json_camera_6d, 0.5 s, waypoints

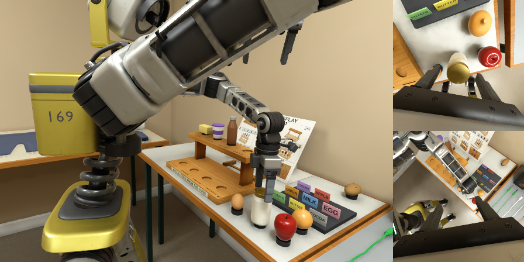R 158 -169 563, 0 72 69, 100 4 -5, 76. L 201 179 736, -3 97 24, 4 24 -97, 84. Base. Camera 462, 3 -97 -24
{"right": {"position": [0.158, -0.169, 0.563], "rotation": [0.064, -0.690, 0.721, 0.998, 0.042, -0.047], "gripper": 0.076}, "left": {"position": [0.201, 0.179, 0.736], "rotation": [0.999, 0.019, 0.046, 0.040, 0.239, -0.970], "gripper": 0.084}, "base": [0.000, 0.000, 0.000]}

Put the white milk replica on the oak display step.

{"right": {"position": [0.158, -0.170, 0.563], "rotation": [0.063, -0.690, 0.721, 0.998, 0.042, -0.047], "gripper": 0.076}, "left": {"position": [0.200, 0.226, 0.748], "rotation": [0.999, 0.017, 0.046, 0.040, 0.239, -0.970], "gripper": 0.084}, "base": [0.000, 0.000, 0.000]}
